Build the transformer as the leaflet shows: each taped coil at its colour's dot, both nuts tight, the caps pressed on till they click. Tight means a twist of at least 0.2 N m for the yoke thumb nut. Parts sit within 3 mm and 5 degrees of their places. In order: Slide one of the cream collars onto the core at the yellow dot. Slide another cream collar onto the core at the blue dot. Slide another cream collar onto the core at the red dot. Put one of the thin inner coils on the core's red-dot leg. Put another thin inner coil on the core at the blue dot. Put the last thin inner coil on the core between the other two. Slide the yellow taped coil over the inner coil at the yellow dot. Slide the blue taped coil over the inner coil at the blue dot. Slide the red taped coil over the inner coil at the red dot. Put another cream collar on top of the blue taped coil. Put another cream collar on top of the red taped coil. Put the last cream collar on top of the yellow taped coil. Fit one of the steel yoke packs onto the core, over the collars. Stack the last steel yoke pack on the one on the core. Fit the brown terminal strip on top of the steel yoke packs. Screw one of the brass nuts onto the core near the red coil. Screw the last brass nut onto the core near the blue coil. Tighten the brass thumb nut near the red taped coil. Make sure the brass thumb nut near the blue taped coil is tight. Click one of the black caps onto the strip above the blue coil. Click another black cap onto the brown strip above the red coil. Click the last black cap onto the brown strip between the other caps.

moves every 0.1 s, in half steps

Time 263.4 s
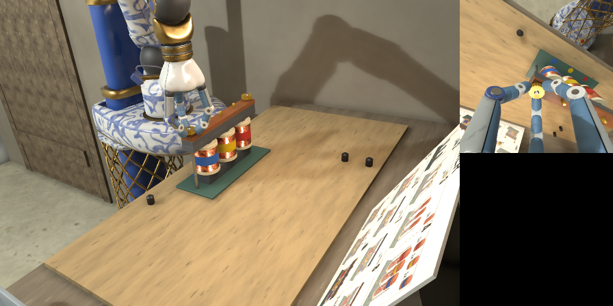C527 R468582438500600500566500575022t500482646i517509646m484510646e429491503

R500498500500608500500t500513494
R500498500500608500500
R500498500500606500500
R500498500500606500500
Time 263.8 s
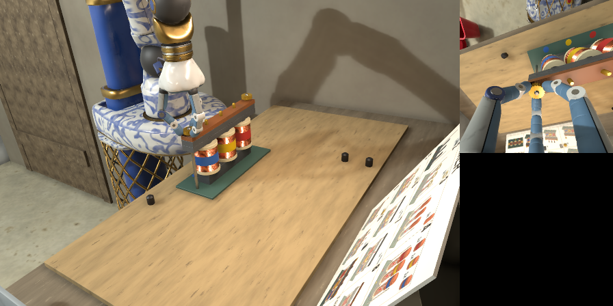C527 R468582438500600500599500514021t500482646i517510646m484510646e433490505

R500498500500606500500
R502498501500608500500
R502498501500608500500
R501498498500606500500e507500500
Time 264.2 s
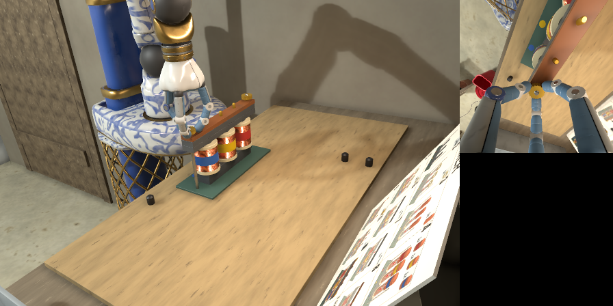C527 R468582439500600500574500433021t500482646i517510646m484509646e437489507

R501498498500608500500
R500498500500598500500
R501498498500586500500
R501498498500576500500
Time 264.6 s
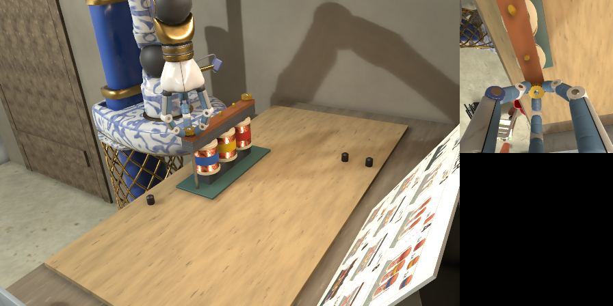C527 R468582439499600500512500401021t500482646i517509646m484509646e439489507

R500498500500568500500
R500498500500558500500
R501498498498550499500
R501498498498536499500t500511495i487494494m512490493
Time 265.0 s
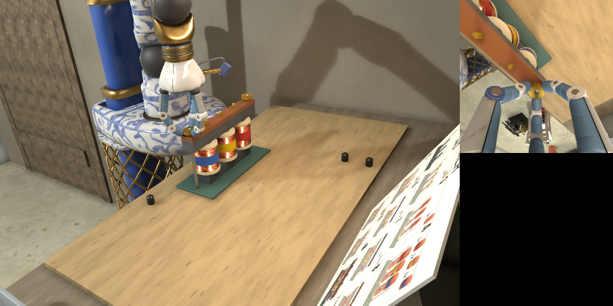C527 R468582439500600500468500405022t500482646i517509646m484510646e440489508

R500498500500524500500i486494493
R501498498500518500500t500513494i484493492m514489491
R501498498500516500500
R500498500500516500500
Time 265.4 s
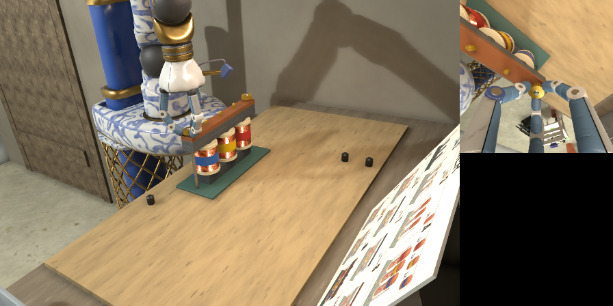C527 R468582439500600500453500412022t500481646i516509646m484509646e441489508

R500500500500496500500
hold
hold
hold
hold
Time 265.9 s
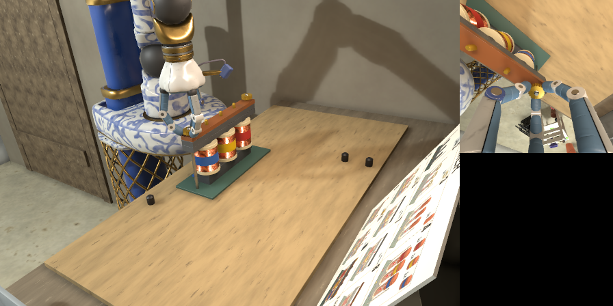C527 R468582439500600500455500411022t500482646i516510646m483509646e441489508

R500496500500486500500t500509497i490494496m510493495
R500496500500470500500t500502499i498499499m502498499
R498496499500460500500t500499500i501500500m500501500
R500496500500454500500t500499500i502500500m500502500
